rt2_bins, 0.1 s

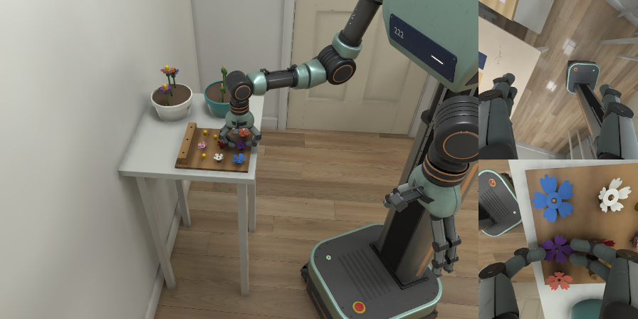R 464 -292 26, 0 0 -100, 90 -45 0, 33, tips 0 -26 129, 12 24 130, -12 23 130. L 372 361 336, 0 0 -100, 0 -100 0, 126, tips 0 75 145, 12 -74 147, -12 -74 147. Base. Camera 794 662 931, -23 -68 -69, -94 34 -2

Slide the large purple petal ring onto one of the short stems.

0 128 128 128 128 128 128 190 128 128 128 128 128 128 128 128 128 128 128 128 128 128 128 0 128 128 128 128 128 128 128 128 128 128 128 128
